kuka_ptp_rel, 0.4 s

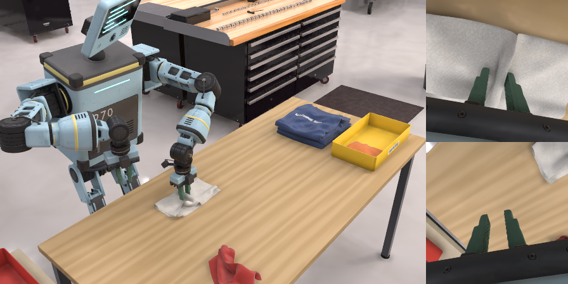R joints 115 45 -104 112 -81 83 -95, 417 -203 241, -1 0 -100, 34 94 0, 24. L joints 100 14 -125 92 87 -55 82, 425 67 20, 1 0 -100, -4 100 0, 25. Torso joints 504. Base. Camera 1522 -909 1138, -59 62 -51, 73 68 -2

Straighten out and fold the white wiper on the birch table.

R: PTP_REL {A1 -0.01, A2 -0.03, A3 0.00, A4 -0.07, A5 0.01, A6 0.00, A7 -0.04}
L: PTP_REL {A1 -0.24, A2 -0.82, A3 -1.31, A4 -0.95, A5 0.32, A6 1.38, A7 -0.09}
